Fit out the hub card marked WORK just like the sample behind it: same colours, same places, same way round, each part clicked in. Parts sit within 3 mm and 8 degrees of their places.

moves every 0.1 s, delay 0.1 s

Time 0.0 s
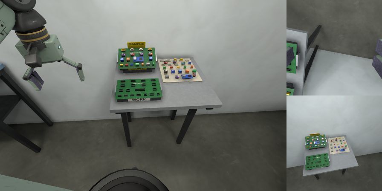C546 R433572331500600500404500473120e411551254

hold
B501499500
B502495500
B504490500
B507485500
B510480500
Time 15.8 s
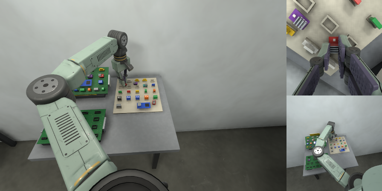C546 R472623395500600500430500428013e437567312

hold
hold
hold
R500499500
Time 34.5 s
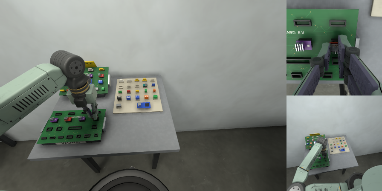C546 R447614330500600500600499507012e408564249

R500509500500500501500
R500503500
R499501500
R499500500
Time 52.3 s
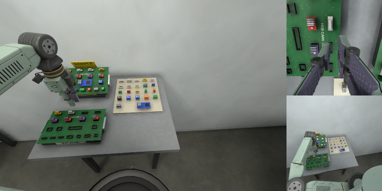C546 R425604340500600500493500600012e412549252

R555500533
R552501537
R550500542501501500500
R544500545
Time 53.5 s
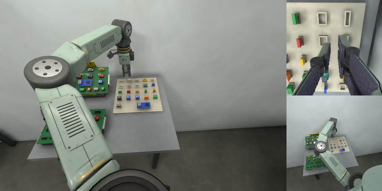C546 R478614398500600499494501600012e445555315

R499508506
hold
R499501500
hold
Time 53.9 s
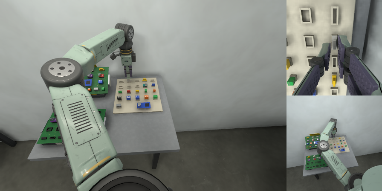C546 R479618402500600500494500600012e448557318

hold
R500507500
R500513501
R500513501
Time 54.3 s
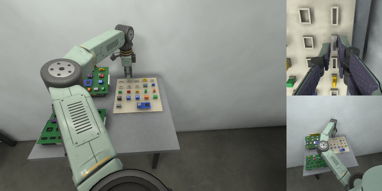C546 R479620403500600500494500600012e447558318

R500508500500500500488
hold
R499501500
hold
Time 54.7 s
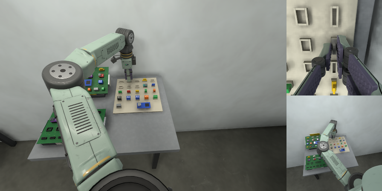C546 R479623403500600500494500600006e447560318

hold
hold
hold
hold
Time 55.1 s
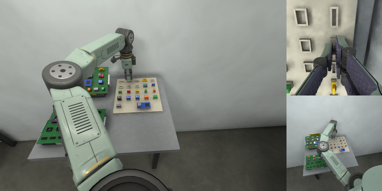C546 R479623403500600500494500600004e447560318

R500499500
R500494500
R500485499
R498472493
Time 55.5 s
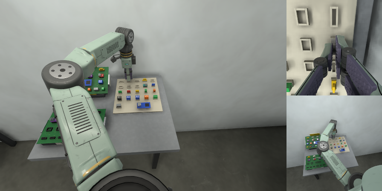C546 R479621403500600500494500600004e447559318

R494463484
R487464469e476481475
R481473455
R475486448
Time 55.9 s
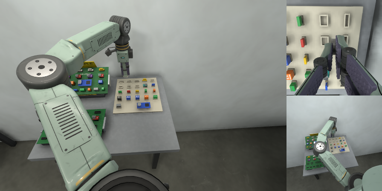C546 R476608395499600501494499600004e442552311

R470495444
R466499444
R464500446
R461501448
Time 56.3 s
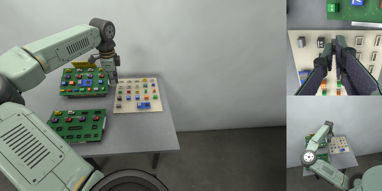C546 R462604369500600502494498600004e425547290

R458502450
R456506453e479509446
R454511456499499499500e483512448
R460516465e488512458
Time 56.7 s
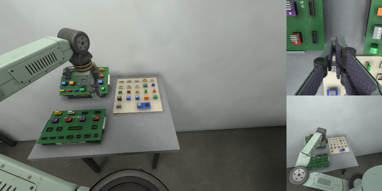C546 R444606348500600501493499600004e415547265

R469519474
R481517485
R491512494
R497505499
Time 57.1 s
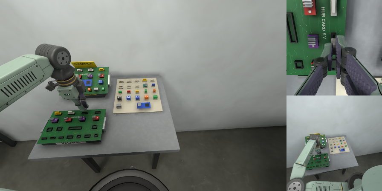C546 R433613339501600501493499600004e411552250

hold
hold
hold
R501503500
R501505500499500501500
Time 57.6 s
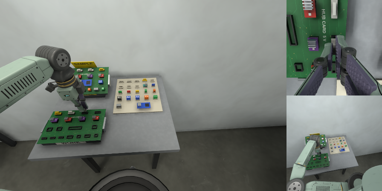C546 R432614338500600501493499600004e411553250

R500507500
R500508500500500500500
R500510500
R500508500
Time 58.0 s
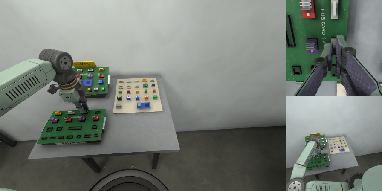C546 R432617338500600500493500600004e411554251

R500504500
R500501500
hold
hold
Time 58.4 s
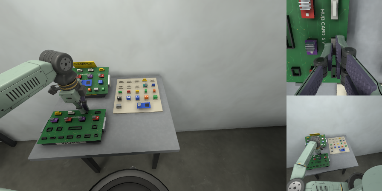C546 R432617338500600500493500600004e410554251

R500501500500500500514
R500501500500500500506
hold
hold
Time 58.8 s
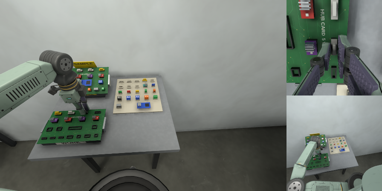C546 R432618338500600500493500600012e410554251

R500496500
R500490500
R504485502
R510485505
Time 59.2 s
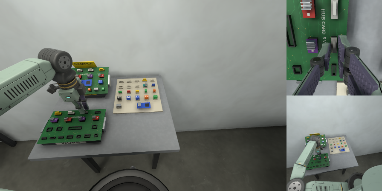C546 R433615338500600500493500600012e411553250

R521491512
R534496520
R542499527
R545500530
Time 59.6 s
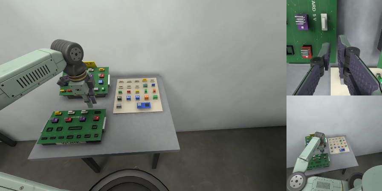C546 R444611345500600500493500600012e412550258

R547500532e514500547
R547500534
R544500535
R542500536
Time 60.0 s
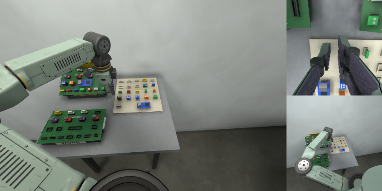C546 R463611359500600500493500600012e418549278

R542500537
R541500539
R539500541
R538500542501501500500
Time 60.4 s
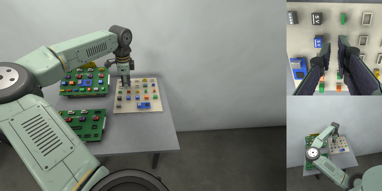C546 R481611376500600499493501600012e430549298

R536501542
R534503544
R531508542
R525514537
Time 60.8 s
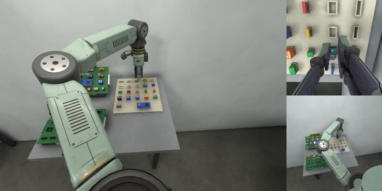C546 R496612395500600499493501600012e447552316

R517515526
R508513514
R502508506
hold
